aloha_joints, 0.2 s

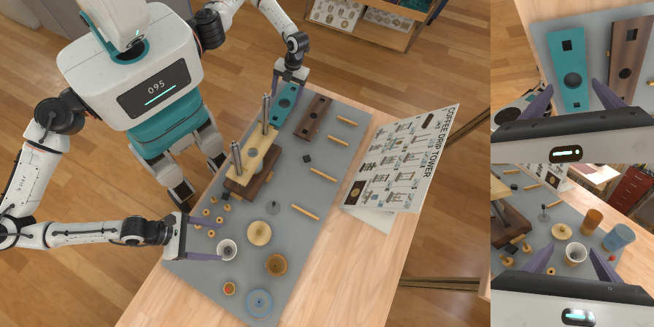R joints 56 62 -78 117 56 -31 6, 508 -126 128, 53 57 -63, 80 -59 13, 90. L joints 102 123 -119 126 -97 75 -66, 210 456 73, 5 -16 -99, 94 34 0, 98. Torso joints 389. Base. Camera 668 -91 970, -34 23 -91, 64 77 -5
[1.777, 2.143, -2.073, 2.197, -1.698, 1.305, -1.147, 0.77, 0.977, 1.077, -1.356, 2.043, 0.969, -0.547, 0.101, 0.70, 0.389, 0.000, 0.000, 0.000]

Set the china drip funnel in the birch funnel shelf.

[1.778, 2.143, -2.074, 2.196, -1.697, 1.305, -1.147, 0.77, 1.031, 1.041, -1.364, 1.975, 1.108, -0.611, 0.063, 0.70, 0.389, 0.000, 0.000, 0.000]
